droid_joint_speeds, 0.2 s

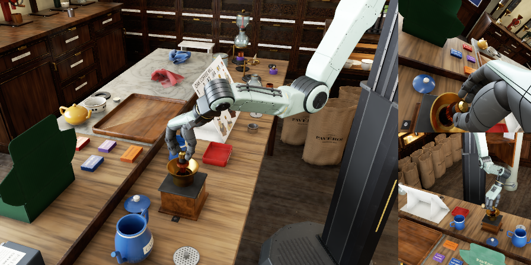R joints -16 23 86 -34 -93 64, 679 57 217, 1 1 -100, 57 -82 0, 32, tips 20 31 148, 30 82 150, 9 81 150, -13 48 79. Torso joints 837. Base. Camera 821 919 817, -19 -83 -52, -97 22 0

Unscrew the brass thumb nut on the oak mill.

[-0.10, 0.48, -0.80, -0.24, -0.69, 1.43, 0.72, 0.000, 0.000, 0.000, 0.000, 0.000, 0.000, 0.000, 0.000, 0.000, 0.000, 0.000, 0.000, 0.000, 0.000, 0.000, 0.00]
